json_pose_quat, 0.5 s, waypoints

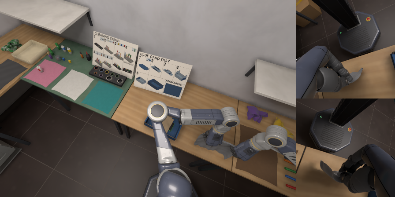R 386 -111 236, 41 -8 -91, -86 30 -42, 0, tips 15 46 121, 22 55 125, 4 54 125, -13 50 122, -27 52 109. L 390 83 242, 41 9 -91, 87 24 42, 0, tips 8 -43 124, 18 -43 123, 3 -55 128, -13 -47 122, -28 -49 110. Base. Camera 61 334 1004, 48 15 -86, 37 -93 5
{"right": {"position": [0.386, -0.111, 0.236], "rotation": [0.148, -0.570, 0.793, -0.157], "gripper": 0.000, "thumb": [0.015, 0.046, 0.121], "index": [0.022, 0.055, 0.125], "middle": [0.004, 0.054, 0.125], "ring": [-0.013, 0.050, 0.122], "little": [-0.027, 0.052, 0.109]}, "left": {"position": [0.390, 0.083, 0.242], "rotation": [0.140, 0.593, 0.776, 0.164], "gripper": 0.000, "thumb": [0.008, -0.043, 0.124], "index": [0.018, -0.043, 0.123], "middle": [0.003, -0.055, 0.128], "ring": [-0.013, -0.047, 0.122], "little": [-0.028, -0.049, 0.110]}, "base": [0.000, 0.000, 0.000]}

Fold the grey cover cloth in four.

{"right": {"position": [0.427, -0.113, 0.216], "rotation": [0.145, -0.564, 0.797, -0.157], "thumb": [0.017, 0.058, 0.116], "index": [0.020, 0.046, 0.122], "middle": [0.004, 0.050, 0.123], "little": [-0.027, 0.053, 0.109]}, "left": {"position": [0.431, 0.083, 0.227], "rotation": [0.134, 0.592, 0.778, 0.161], "thumb": [0.018, -0.065, 0.115], "index": [0.019, -0.036, 0.119], "middle": [0.005, -0.043, 0.122]}}
